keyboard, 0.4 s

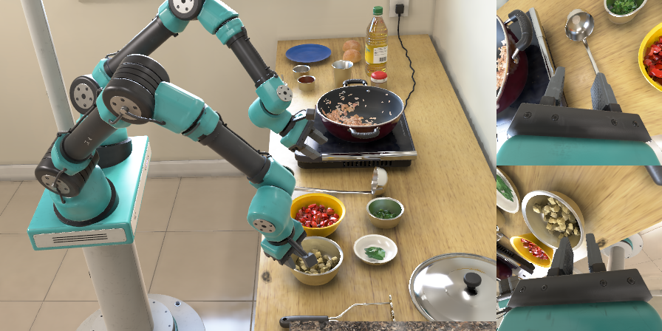R 29 985 1079, 24 94 24, -66 34 -67, 24. L 130 949 1502, 76 63 -14, -48 41 -77, 44. Camera 1098, -4 55 83, 100 8 0

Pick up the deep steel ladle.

L> a5 f31 s9 k9 q13 j4
